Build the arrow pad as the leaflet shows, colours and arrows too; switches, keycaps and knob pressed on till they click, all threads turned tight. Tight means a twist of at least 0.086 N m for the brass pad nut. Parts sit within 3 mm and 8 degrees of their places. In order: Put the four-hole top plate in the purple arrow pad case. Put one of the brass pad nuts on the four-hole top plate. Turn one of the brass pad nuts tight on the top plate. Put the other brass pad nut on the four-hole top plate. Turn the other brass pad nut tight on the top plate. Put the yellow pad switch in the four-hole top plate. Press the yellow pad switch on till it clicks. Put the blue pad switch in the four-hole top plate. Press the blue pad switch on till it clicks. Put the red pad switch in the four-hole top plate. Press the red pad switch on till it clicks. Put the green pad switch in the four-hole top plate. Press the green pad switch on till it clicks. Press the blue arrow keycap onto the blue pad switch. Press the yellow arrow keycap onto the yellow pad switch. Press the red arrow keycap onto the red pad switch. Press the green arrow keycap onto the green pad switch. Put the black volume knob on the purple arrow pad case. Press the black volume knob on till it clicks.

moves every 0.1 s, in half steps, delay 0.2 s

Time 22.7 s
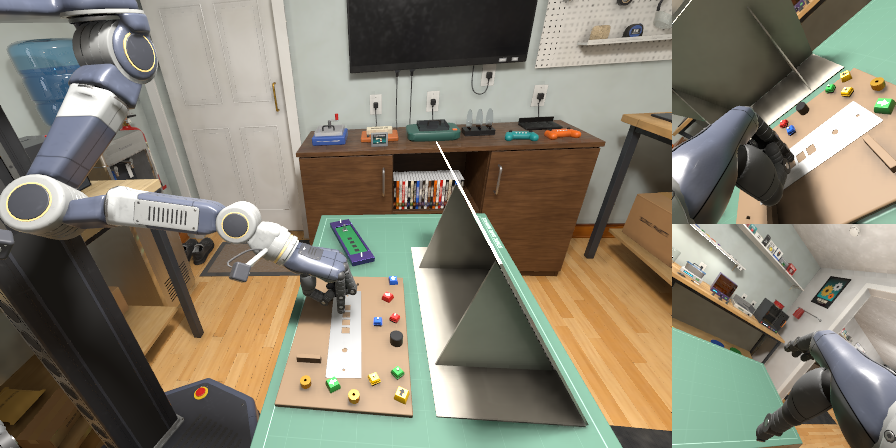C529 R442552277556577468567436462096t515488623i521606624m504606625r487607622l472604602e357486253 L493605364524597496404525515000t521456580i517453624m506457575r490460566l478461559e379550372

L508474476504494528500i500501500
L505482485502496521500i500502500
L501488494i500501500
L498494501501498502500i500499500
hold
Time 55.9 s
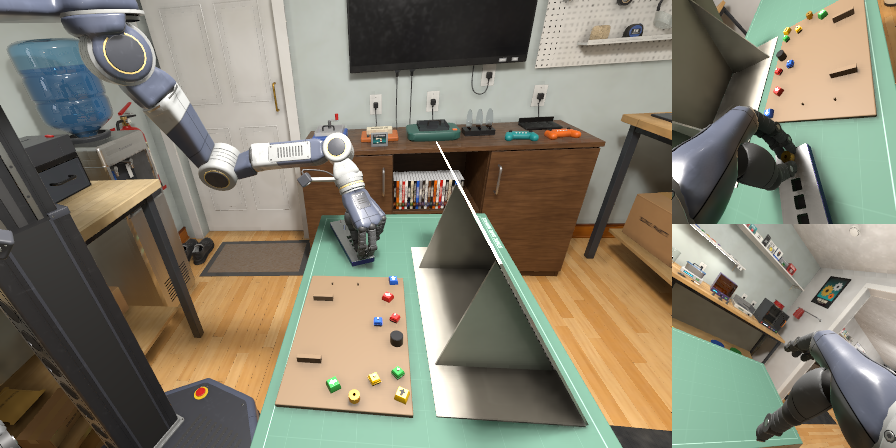C529 R442552277556577468567436462096t515488623i521606624m504606625r487607622l472604602e357486253 L505607411500600501465499594007t515465624i524444625m507443624r490457556l478458551e425562451

L503500505498594501500
L503498505500572500500
L502498503500546500500
L499498503500520500500m500506498
L499498503
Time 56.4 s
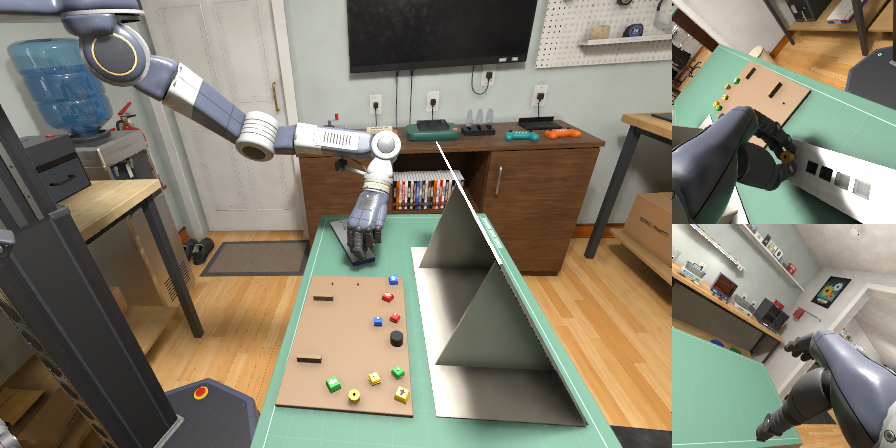C529 R442553277556577468567436462096t515488623i521606624m504606625r487607622l472604602e357486253 L506607412500600500551500586007t514465624i524444625m506443624r490457556l478458551e450546448

hold
hold
Lt500495499i499504499m500503499
L499500503500498500500t500499500i500501500m500501500
L499500503500496500500t500501500i500499500m500498500
L498500501500488500500t500503500i500497500m500497500
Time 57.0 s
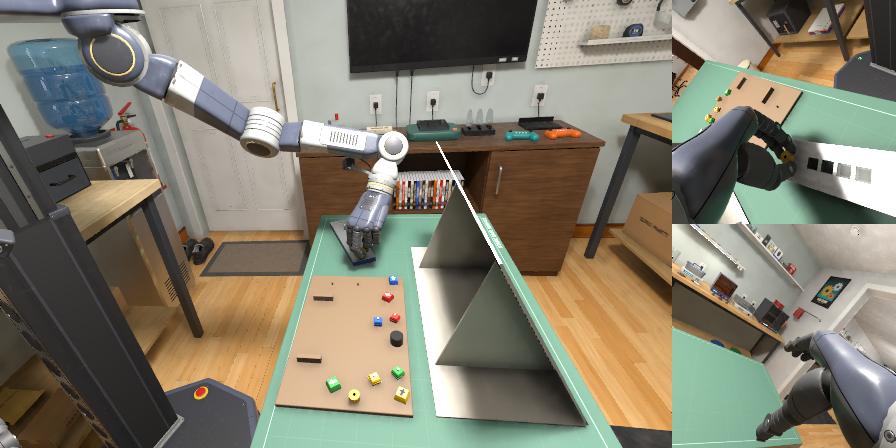C529 R442552277556577468567436462096t515488623i521606624m504606625r487607622l472604602e357486253 L506607412500600500558500582008t514465625i524443626m506442625r490457556l478458551e452544447

L497500502500460500500t500504500i500496500m500496500e466522525
L497500502500430500500t500505500i500494500m500495500r500501502l500501501
L495498503500410500500t500503500i499494500m500497500r500503503l500500503
L494498502500398500500t501501500r500501505l500501504
L494498499500392500500i499499500r500501503
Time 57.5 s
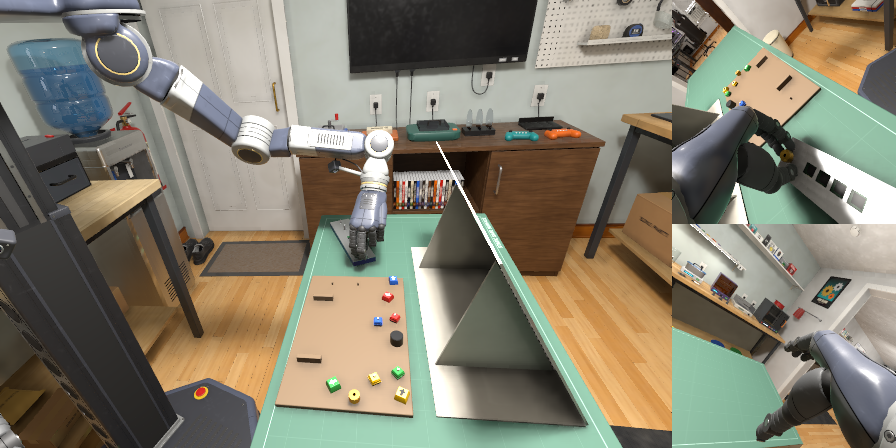C529 R442553278556577468567436462096t515488623i521606624m504606625r487607622l472604602e357486253 L506607412500600500523500597018t514470625i524437626m506437625r490458557l478459552e444549452

L496498498500390500500i500501500r500500502l501502505
L498498497502390499500r500500502l501502503
L498498497502392499500r500500502l501501503e415544436
L496498498500394500500r500500502
L496498498500396500500r500500502
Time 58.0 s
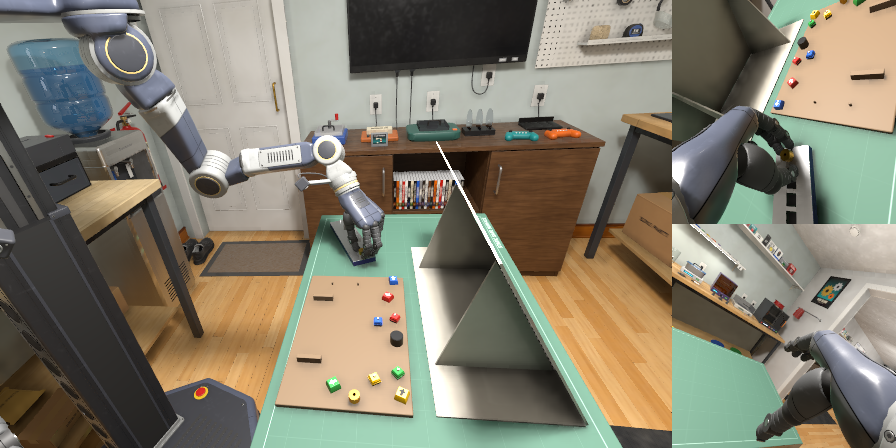C529 R442552278556577468567436462096t515488623i521606624m504606625r487607622l472604602e357486253 L506607412499600500429499570020t515471625i524435626m506436625r490459562l479461558e417566446

L498500497502400499500r500500502l500500501e470514436
L499502498502402499500r500500502e490508449
L496504498503404501500e515502468
L499502498503402501500
L501500497501400502500
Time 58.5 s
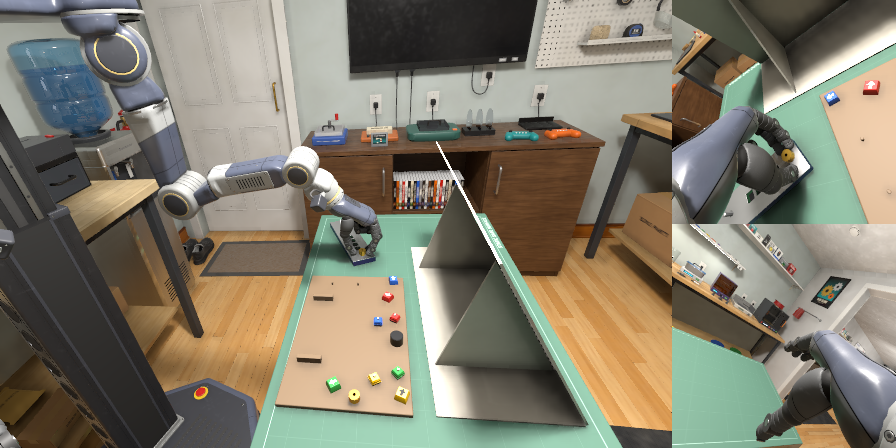C529 R442553277556577468567436462096t515488623i521606624m504606625r487607622l472604602e357486253 L505606412500600499402500482020t515471625i524436626m506436625r490459565l478461560e405572429

L502500499501394502500
L502500499501390502500
L501498497501390502500
L501496497502396503500
L498496497502408503500
